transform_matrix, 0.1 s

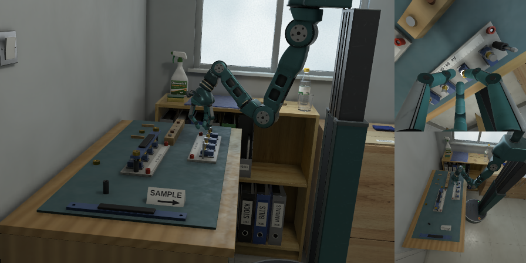R 432 -78 949, -5 -2 -100, -94 -34 5, 22, tips 0 -19 153, 16 10 152, -17 10 153. Base. Camera 275 1634 1409, 10 -96 -27, -99 -12 5
matrix: 0.339 -0.940 -0.050 0.432 -0.941 -0.338 -0.021 -0.078 0.003 0.055 -0.999 0.949; gripper: 0.022; thumb: 0.000 -0.019 0.153; index: 0.016 0.010 0.152; middle: -0.017 0.010 0.153
base: 0.000 0.000 0.000

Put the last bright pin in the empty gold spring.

matrix: 0.363 -0.931 -0.035 0.480 -0.932 -0.363 -0.014 -0.077 0.001 0.038 -0.999 0.957; index: 0.017 0.010 0.152; middle: -0.016 0.009 0.153
